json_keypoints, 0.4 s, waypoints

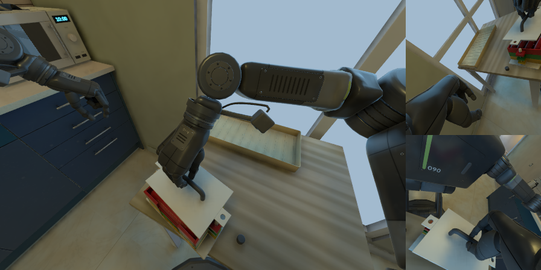R 326 20 971, 3 0 -100, -71 71 -2, 1, tips 15 34 124, 16 56 125, 7 45 63, -10 42 56, -22 41 51. L 554 305 991, -1 0 -100, -36 93 0, 11, tips 15 -28 125, 15 -65 126, 6 -44 74, -10 -40 66, -21 -39 60. Base. Head -3 35. Camera 161 -3 1272, 71 -5 -70, -6 -100 1
{"right": {"points": [322.6, 20.1, 1091.4, 333.5, 12.8, 971.7, 318.5, 27.8, 971.2], "thumb": [15.2, 34.1, 124.0], "index": [16.0, 56.0, 125.4], "middle": [6.9, 44.6, 63.0], "ring": [-10.4, 42.3, 56.1], "little": [-21.9, 41.3, 50.7]}, "left": {"points": [554.3, 305.6, 1110.9, 547.8, 320.0, 990.9, 559.3, 290.8, 990.9], "thumb": [15.1, -27.9, 124.6], "index": [15.3, -65.1, 125.6], "middle": [6.4, -43.5, 74.2], "ring": [-9.8, -40.4, 66.2], "little": [-21.3, -39.2, 59.7]}, "base": [0.0, 0.0, 0.000], "head": [-0.060, 0.614]}

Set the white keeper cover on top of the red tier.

{"right": {"points": [318.0, 33.4, 1077.3, 328.9, 28.2, 957.5, 314.2, 41.8, 957.3], "thumb": [16.0, 46.6, 120.0], "index": [17.9, 43.4, 120.9], "middle": [6.8, 44.1, 63.5], "ring": [-10.2, 42.2, 56.3], "little": [-21.3, 40.9, 51.5]}, "left": {"points": [554.2, 304.4, 1111.3, 547.7, 319.1, 991.3, 559.2, 289.7, 991.2], "thumb": [15.4, -28.6, 124.3], "index": [15.1, -65.6, 125.6], "middle": [6.3, -44.2, 74.2], "ring": [-9.9, -40.7, 66.3], "little": [-20.7, -38.7, 59.8]}, "head": [-0.058, 0.612]}
